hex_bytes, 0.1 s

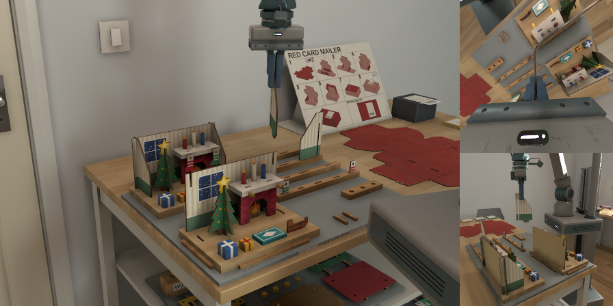R 99 248 1080, 0 100 0, -100 0 -9, 3. Camera 549, 0 36 93, 100 -1 0

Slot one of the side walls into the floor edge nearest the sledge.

8718087B47FB80971CFFF
